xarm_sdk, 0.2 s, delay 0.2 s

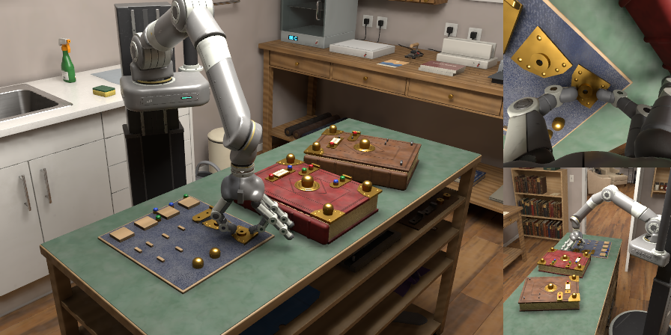R 696 132 883, 0 0 -100, 38 93 0, 31, tips 0 -28 158, 30 125 157, 0 26 160, -30 125 157. Base. Camera 1832 -203 1616, -87 27 -42, 30 95 0
arm.set_servo_cartesian([695.8, 132.2, 883.1, -179.9, -0.2, 157.9])
arm.set_gripper_position(171)
arm.move_thumb(0.0, -28.0, 158.1)
arm.move_index(30.3, 124.9, 156.6)
arm.move_middle(0.0, 25.9, 160.1)
arm.move_ring(-30.3, 124.9, 156.6)
base.move(0.0, 0.0, 0.0)

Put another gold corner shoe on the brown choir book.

arm.set_servo_cartesian([695.8, 131.9, 883.4, -180.0, -0.2, 157.9])
arm.set_gripper_position(108)
arm.move_thumb(0.0, -22.0, 158.1)
arm.move_index(30.3, 124.8, 156.0)
arm.move_middle(0.0, 20.9, 160.1)
arm.move_ring(-30.3, 124.8, 156.0)
